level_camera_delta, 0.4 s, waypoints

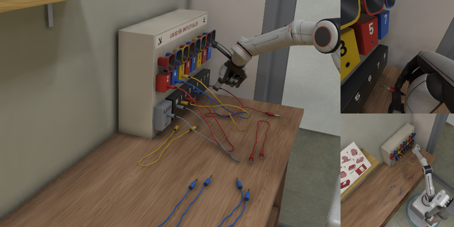R 230 605 1806, -41 90 18, 39 0 92, 0, tips 25 51 154, 27 79 157, 9 64 89, -14 61 79, -31 59 73. Base. Camera 684, 2 37 93, 100 -4 0

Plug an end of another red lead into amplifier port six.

R497501503501497500501t501507497i501494497m500500500r500500499l500500500 B500500500
